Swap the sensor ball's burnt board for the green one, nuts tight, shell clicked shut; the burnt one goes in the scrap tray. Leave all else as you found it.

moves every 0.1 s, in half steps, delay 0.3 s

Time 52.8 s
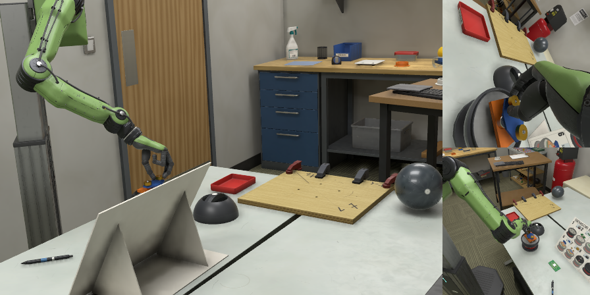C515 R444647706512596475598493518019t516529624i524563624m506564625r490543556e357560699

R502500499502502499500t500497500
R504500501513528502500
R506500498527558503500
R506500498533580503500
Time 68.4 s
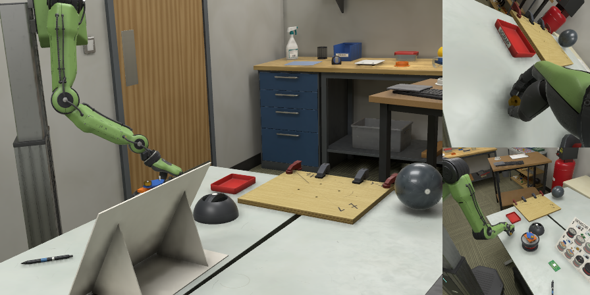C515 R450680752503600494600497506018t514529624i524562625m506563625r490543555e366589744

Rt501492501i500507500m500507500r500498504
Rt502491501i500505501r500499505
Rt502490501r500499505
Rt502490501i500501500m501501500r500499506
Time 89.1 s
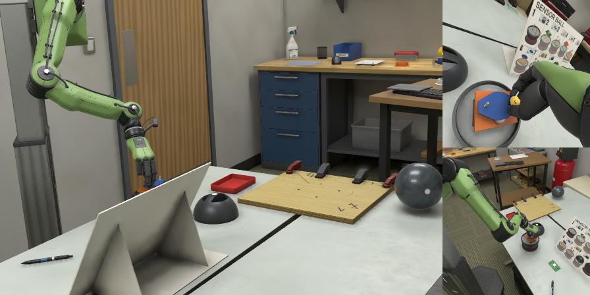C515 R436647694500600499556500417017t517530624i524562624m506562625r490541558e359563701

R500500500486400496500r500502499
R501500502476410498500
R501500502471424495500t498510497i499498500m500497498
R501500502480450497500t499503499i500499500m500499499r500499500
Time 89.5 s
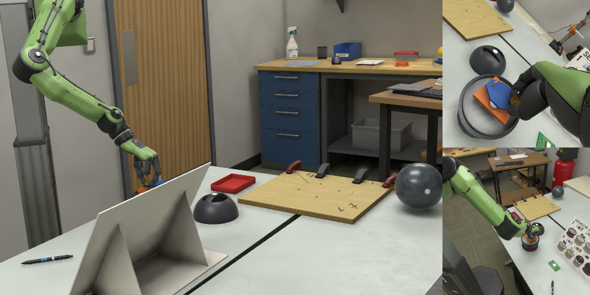C515 R436647694502600494598496480017t517530624i524562624m506562625r490542556e357551692

R502500499493482498500t500499500i500501500m500501500
R505500496511524500500t500498500i500502500m500502500
R506500494525560504500t500497500i500504500m500503500
R504500494529584503500t500496500i500505500m500504500
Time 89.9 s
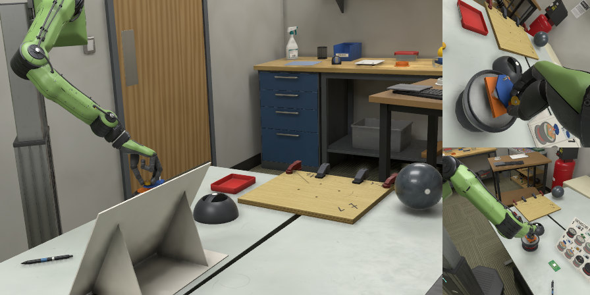C515 R436647694509598482598494518018t517529624i524562625m506563625r490543556e357549691

R503500497522594503500i500502500
R502498499513602502500t500498500m500503500r500500501
R500498500506606500500t499499500i500501501r500499505
R500500500502612499500i500502501r500498506
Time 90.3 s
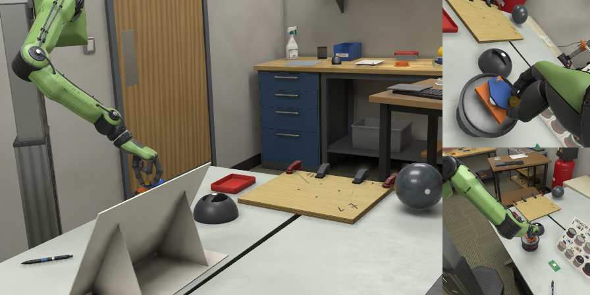C515 R437648694502600496596497471026t517525624i524566624m506567625r490542556e358551692

R502500499500614500500t499500500i500503501m501501500r500498506
R503498501497612499500t499500500i500502500r500499505
R501498502496610495500t499505500i500496500m501496500r500500504
R498498501492606490500t499506500i500495500
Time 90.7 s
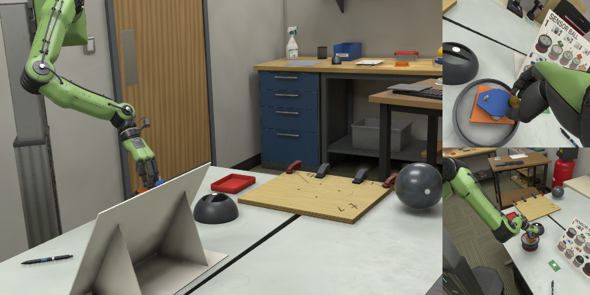C515 R436648694501600500546500411030t516524624i524568625m506569625r490540561e359562700

R498498501489598487500i500495500m500495500
R497498503486588486500t500505500i500496500m500498500
R497500503484576484500t500504499i500498499m499498499
R499500503488548489500t501509497i499496498m499496498r500501498
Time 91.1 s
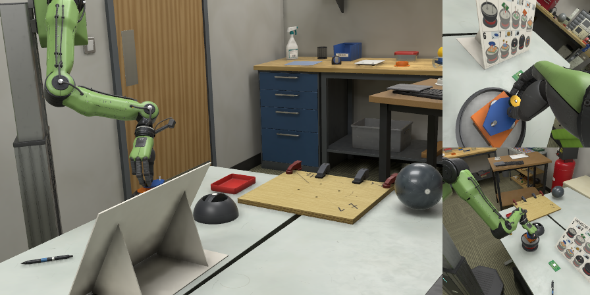C515 R437647694505600494469496405022t515528624i524565626m507566625r490540566e370575713

R500500500494522496500t502510497i499495498m499495498r500500497
Rt501507498i499496499r500500497
Rt501507498i499495499r500500497
Rr500500497
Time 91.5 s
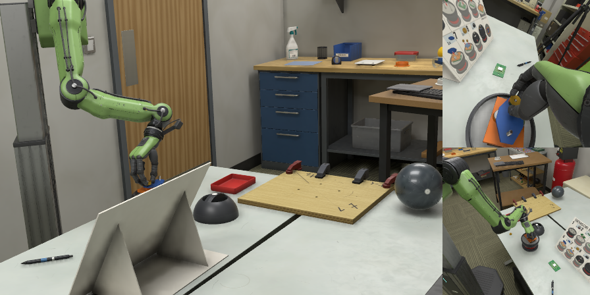C515 R437648694509598481430493429018t515531624i524563625m506565625r490541565e380579720

Rt501508498r500500497
Rr500501497
hold
R499498503r500501498
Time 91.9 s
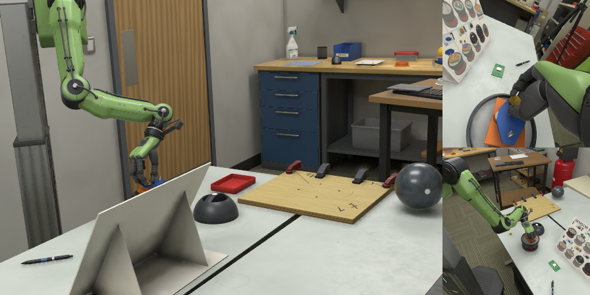C515 R437648694509598481429493430018t515531624i523563625m506565625r490540561e381579720

R497498503
Rr500501498
hold
Rt501511497m500495498r500501499
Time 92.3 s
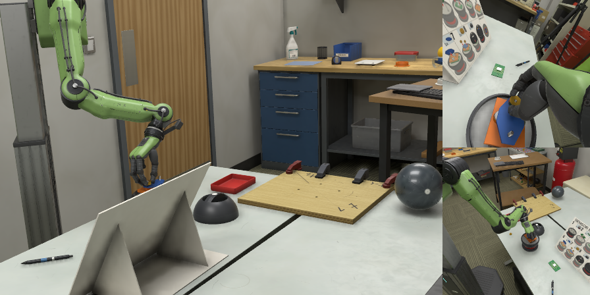C515 R436648694509598481429493430018t515531624i523563625m506565625r490542557e381579720

Rt501512496i499494498m500494498
R497498499504484505500t501513496
R499498496510454511500
R498498494516426516500
R498498494514412516500
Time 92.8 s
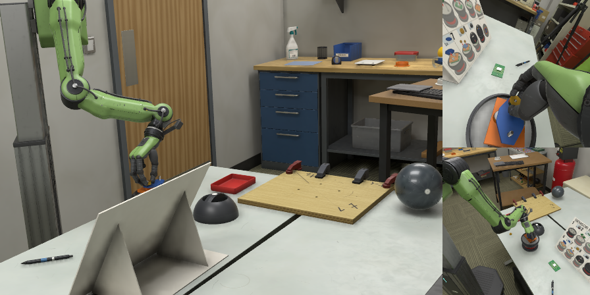C515 R436648694509598481430493429017t515531624i524563625m506564625r490543556e381579720

R498498494512402515500
R501498496508394512500
R499498498505388509500
R499498498502386506500
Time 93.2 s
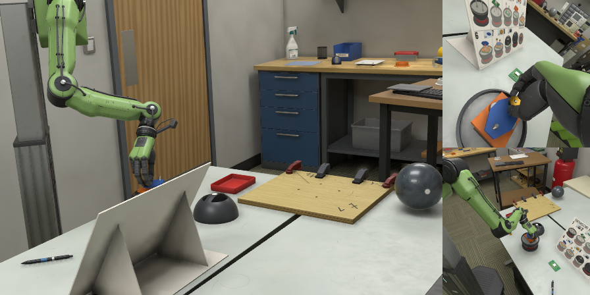C515 R436647694504600495477496403017t516530624i523562624m506563625r490543556e372576714

R499500498501384502500t499515496i500496499m501497499
R499500498500386500500
R498500501496390499500
R498500501489396500500t497515495
